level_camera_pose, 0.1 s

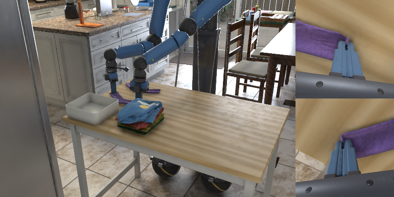R -227 711 1692, 2 100 -6, 29 -7 -96, 3. L -74 711 1533, -9 100 2, 95 9 -31, 3. Base. Camera 1505, -1 41 91, 100 3 0
R443678673502600494529493404003 L481678633491600502595509469003 B500500500

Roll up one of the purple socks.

R443677673502600493529493405006 L481677633491600502595509469002
